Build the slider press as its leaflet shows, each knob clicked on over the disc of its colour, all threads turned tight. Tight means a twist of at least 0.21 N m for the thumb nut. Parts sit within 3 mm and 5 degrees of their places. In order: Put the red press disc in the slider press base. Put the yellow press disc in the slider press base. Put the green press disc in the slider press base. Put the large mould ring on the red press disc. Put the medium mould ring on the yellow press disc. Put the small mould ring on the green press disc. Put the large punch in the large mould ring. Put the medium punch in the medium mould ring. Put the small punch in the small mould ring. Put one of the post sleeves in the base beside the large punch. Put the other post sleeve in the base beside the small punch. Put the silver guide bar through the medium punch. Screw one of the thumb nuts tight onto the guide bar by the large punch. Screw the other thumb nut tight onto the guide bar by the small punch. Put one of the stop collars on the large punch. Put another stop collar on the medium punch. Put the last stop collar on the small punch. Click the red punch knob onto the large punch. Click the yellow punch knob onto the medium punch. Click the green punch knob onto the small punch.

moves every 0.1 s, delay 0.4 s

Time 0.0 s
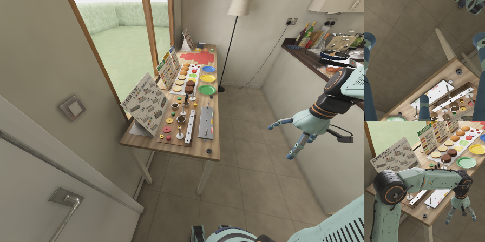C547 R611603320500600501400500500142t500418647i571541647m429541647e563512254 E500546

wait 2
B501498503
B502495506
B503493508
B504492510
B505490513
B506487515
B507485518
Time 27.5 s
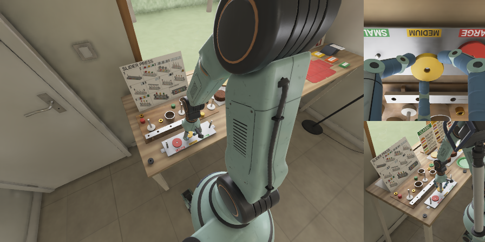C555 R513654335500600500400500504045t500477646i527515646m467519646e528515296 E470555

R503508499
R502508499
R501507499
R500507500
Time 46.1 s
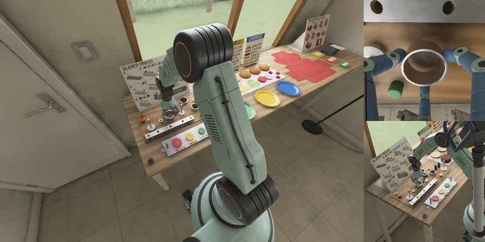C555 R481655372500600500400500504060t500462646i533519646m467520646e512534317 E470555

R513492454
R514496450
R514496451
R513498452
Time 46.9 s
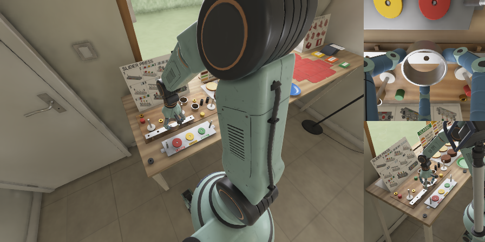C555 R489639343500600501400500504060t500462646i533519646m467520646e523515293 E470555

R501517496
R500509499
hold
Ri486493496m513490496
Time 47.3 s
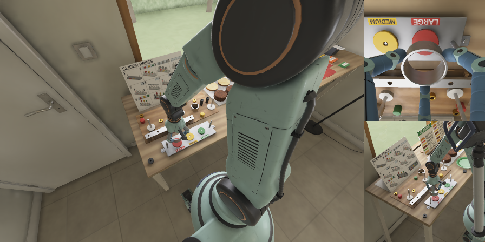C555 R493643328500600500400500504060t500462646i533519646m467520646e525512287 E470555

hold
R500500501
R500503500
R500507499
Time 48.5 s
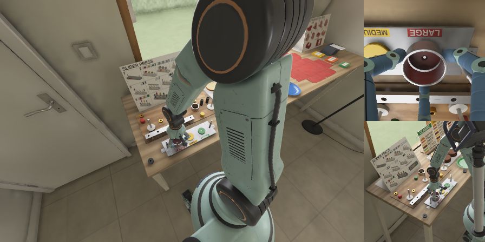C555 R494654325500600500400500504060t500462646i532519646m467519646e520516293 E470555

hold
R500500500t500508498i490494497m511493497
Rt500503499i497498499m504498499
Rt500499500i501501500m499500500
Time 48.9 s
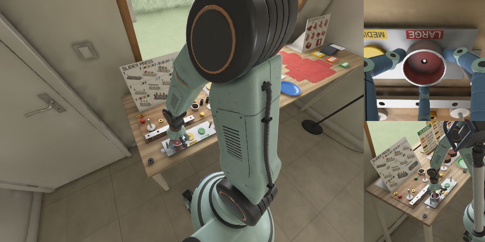C555 R494657325500600500400500504060t500462646i532519646m467519646e519517295 E470555

Rt500497500i503502500m497501500
Rt500495500i504503500m496502500
Rt500495500i505503500m495503500
Rm497502500
Ri502501500
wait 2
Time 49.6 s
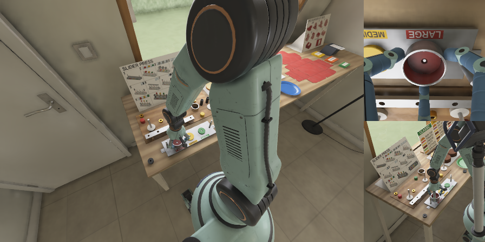C555 R494657325500600500400500504066t500458646i535521646m464520646e519517295 E470555

R500499500
R500493500
R500485501
R501475506
R501469513
R503471525
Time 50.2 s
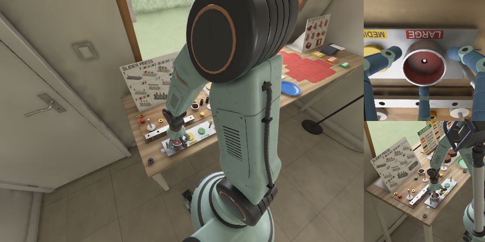C555 R494657325500600500400500504073t500455646i538523646m461522646e519517295 E470555

R504477537
R505486546
R506492550
R506494551
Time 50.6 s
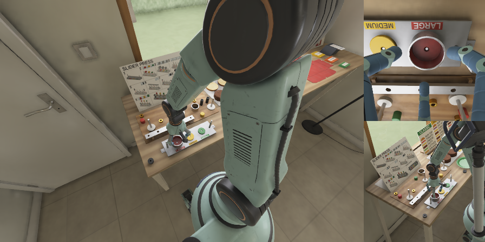C555 R494646328500600500400500504073t500455646i538523646m461522646e524513289 E470555

R506494551
R506494552501501500500
R506494552
R506494551
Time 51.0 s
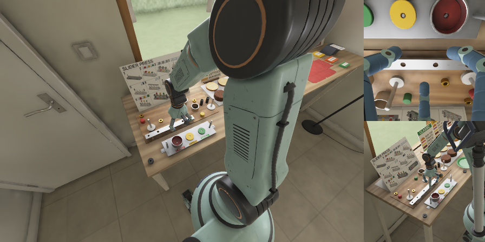C555 R496639347500600499400500504073t500455646i538523646m461522646e526514294 E470555

R506494551
R506494551
R506495552
R506502549
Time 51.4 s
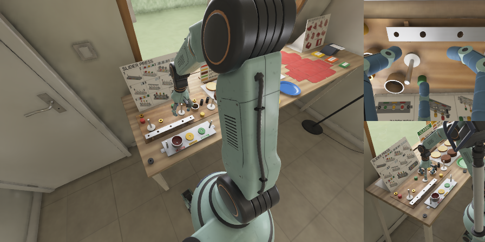C555 R499636370500600499400500505073t500455646i538523646m461522646e524521306 E470555

R505509544
R503521531
R502529517
R501526507
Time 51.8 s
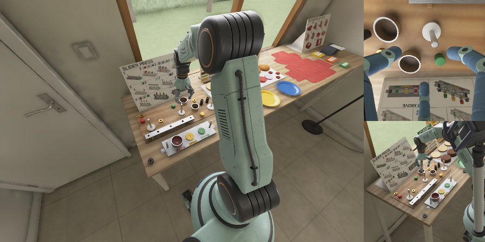C555 R502633392500600499400500505073t500455646i538523646m461522646e524531319 E470555

R500518502
R500509500
hold
hold
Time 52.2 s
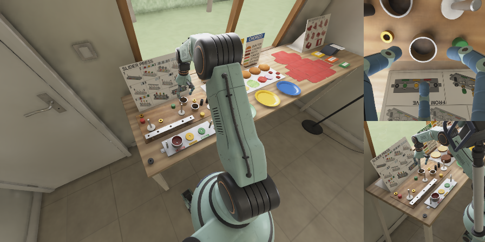C555 R504642406500600499400500505073t500455646i538523646m461522646e524543330 E470555

R500505499
R500512499
R500519499
R500523499
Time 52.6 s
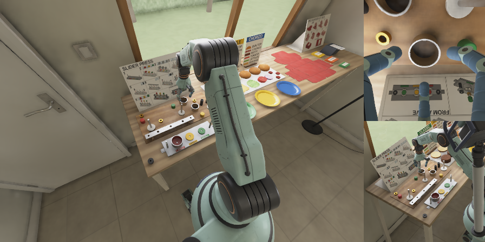C555 R504646407500600500400500505073t500455646i538523646m461522646e523545332 E470555

R500521500
R500513500
R500506500
hold
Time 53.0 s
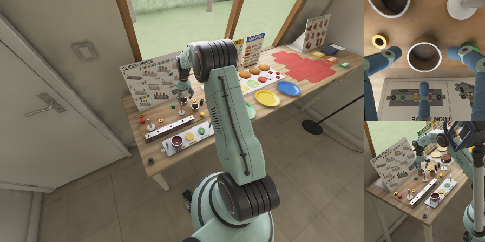C555 R504651407500600500400500505073t500455646i538523646m461522646e523547333 E470555

hold
hold
Rt500505500i496497500m504498500
hold
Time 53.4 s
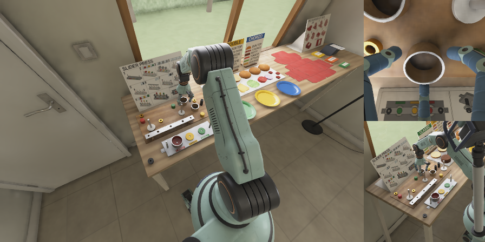C555 R504657407500600500400500505073t500455646i538523646m461522646e522550335 E470555

Rm504498500
Rt500504500i496498500m504498500
Rt500504500i496498500m504498500
Rt500504500i496498500m504498500
Rt500504500i496498500m504498500
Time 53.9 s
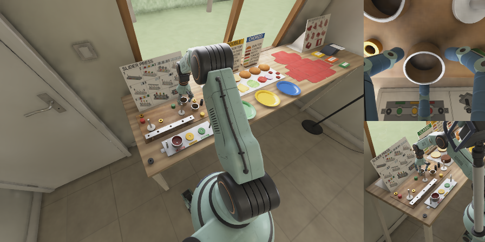C555 R504658407500600500400500505066t500459646i536521646m464521646e522550335 E470555

Rt500504500i496498500m504498500
Rt500502500i497498500
Rt500506499i492495498m508495498
Rt500510497i487492495m514492495
Ri486492495m514491495
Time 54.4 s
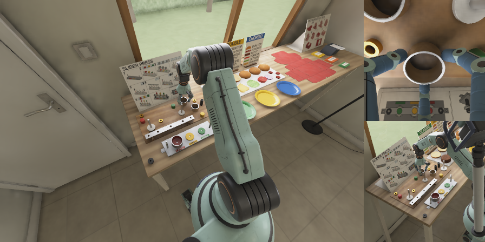C555 R504658407500600500400500505058t500463646i532519646m468519646e522550335 E470555

R500496500t500510497
R500489500m513492496
R500479500
R500470500
R500465500
R500464500
R501464498
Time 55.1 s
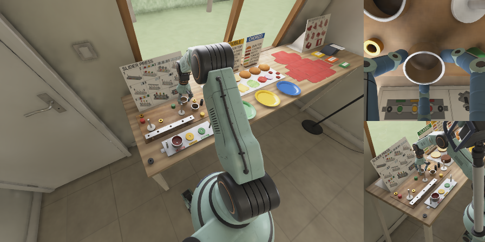C555 R504656407500600500400500505054t500465646i530517646m469517646e522549334 E470555

R501464493
R502469481
R504479465
R506490454
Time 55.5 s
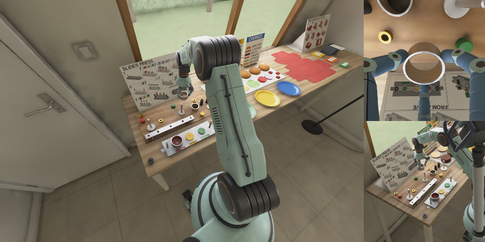C555 R504641407500600500400500505054t500465646i530517646m469517646e524543330 E470555

R506499449
R506505447
R507506447
R507505447
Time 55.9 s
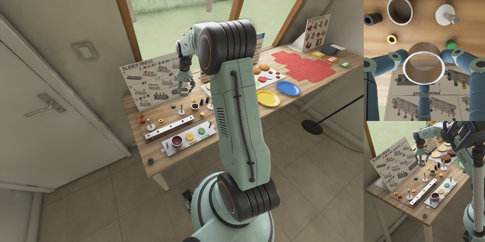C555 R505629398500600500400500505054t500465646i530517646m469517646e526532321 E470555

R506505447
R506505447
R507505447
R507508449
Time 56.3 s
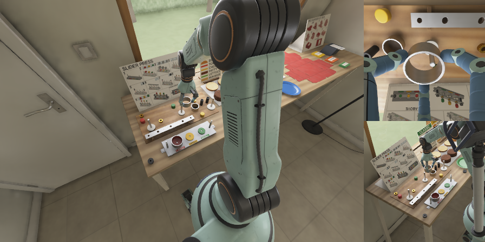C555 R508630375500600501400500505054t500465646i530517646m469517646e528520305 E470555

R506515454
R504523464
R502530478
R501530489
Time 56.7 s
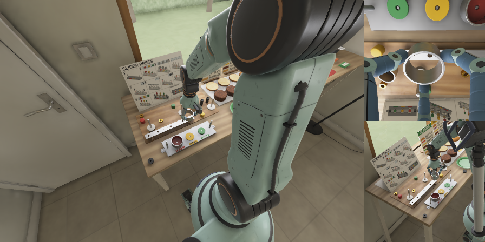C555 R510632355500600501400500505054t500465646i530517646m469517646e532512291 E470555

R500523496
R500513499
hold
hold
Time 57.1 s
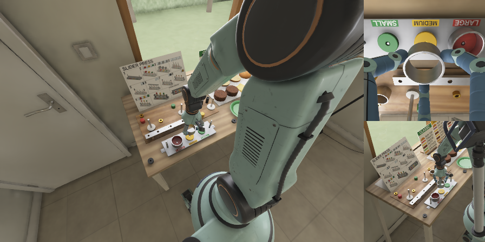C555 R512643336500600501400500505054t500465646i530517646m469517646e532511288 E470555

Ri487493496m514493496
R500500501
R500502501
R500505500
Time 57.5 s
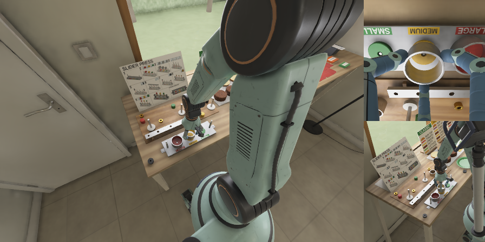C555 R513650335500600500400500505054t500465646i530517646m469517646e529513293 E470555

R500508500
R500508500500499500500
R500507500
R500507500
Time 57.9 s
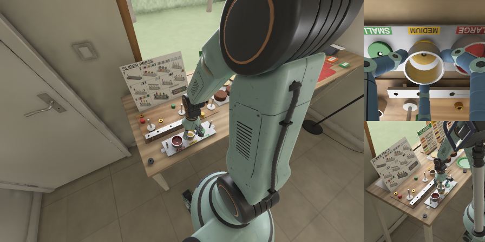C555 R513650335500600500400500505054t500465646i530517646m469518646e529513293 E470555

R500507500
R500506500
R500505500
hold
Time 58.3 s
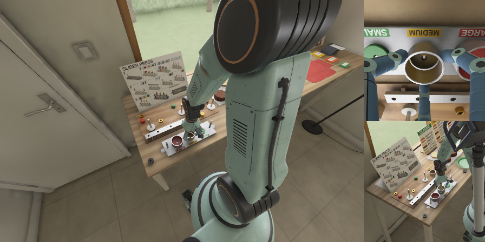C555 R513654335500600500400500504054t500465646i530517646m469518646e528515296 E470555

hold
hold
Rt500507498i490495497m510495497
Rt500502499i497498499m504498499
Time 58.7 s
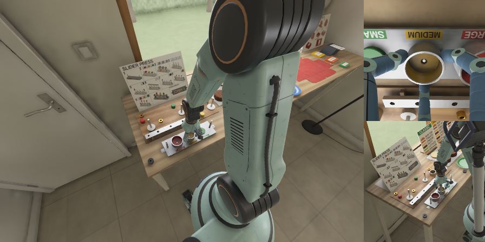C555 R513657335500600500400500504054t500465646i530517646m470518646e527516299 E470555

Rt500499500i501501500m499500500
Rt500497500i503502500m497502500
Rt500495500i504502500m496503500
Rt500495500i504503500m495503500
Ri503502500m497502500
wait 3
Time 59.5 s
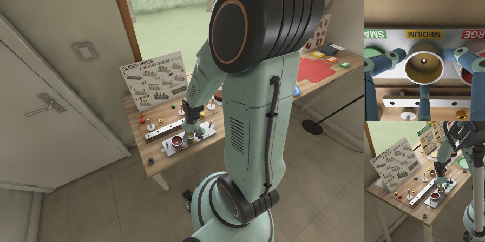C555 R513657335500600500400500504063t500460646i534519646m466520646e527516299 E470555

R500499500
R500494500
R500487501
R501478504
R502474510
R505481526
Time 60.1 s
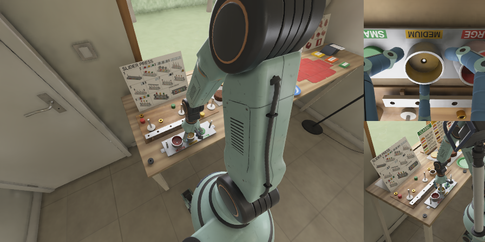C555 R513656335500600500400500504067t500458646i536521646m464521646e527516299 E470555

R508493541
R509500548
R509501549
R510501548
